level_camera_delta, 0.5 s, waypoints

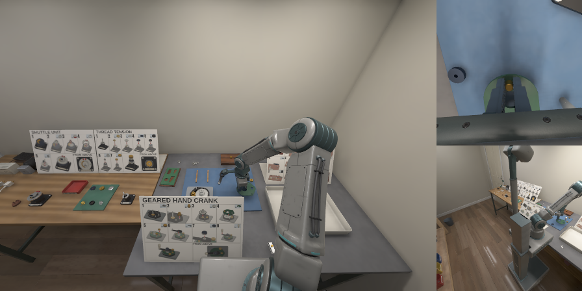R 124 730 514, 0 100 0, -9 0 100, 11. Base. Camera 788, 0 62 78, 100 0 0

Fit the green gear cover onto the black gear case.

R448433492501602500489 B500500500
